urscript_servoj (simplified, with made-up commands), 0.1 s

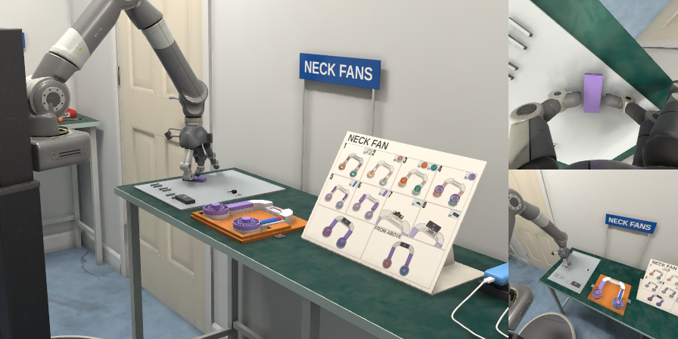R joints 8 36 -7 114 0 35 -52, 536 -120 820, 0 0 -100, 93 36 0, 36, tips 0 -31 158, 30 125 157, 0 28 160, -30 124 158. Torso joints 741. Camera -985 -1645 1378, 75 62 -24, 64 -77 1
servoj([0.1413, 0.6288, -0.1267, 1.9902, -0.0016, 0.6139, -0.9055])
rq_move(196)
set_thumb([0.000, -0.031, 0.158])
set_index([0.030, 0.125, 0.157])
set_middle([0.000, 0.028, 0.160])
set_ring([-0.030, 0.124, 0.158])
set_torso([0.741])

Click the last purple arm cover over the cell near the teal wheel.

servoj([0.1421, 0.6296, -0.1263, 1.9894, -0.0007, 0.6122, -0.9054])
rq_move(198)
set_thumb([0.000, -0.028, 0.158])
set_middle([0.000, 0.026, 0.160])
set_ring([-0.030, 0.125, 0.157])
